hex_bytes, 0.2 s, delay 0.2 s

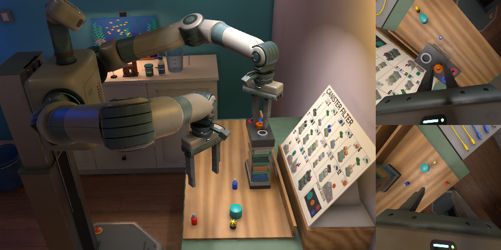R 12 729 880, 0 100 0, -78 0 -62, 88. L 222 663 1075, 0 100 0, -75 0 66, 29. Base. Camera 1720, -3 52 85, 100 5 0

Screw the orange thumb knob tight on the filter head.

8008008008008008004FA7F57FD8007F97FCCCDCB2800800800
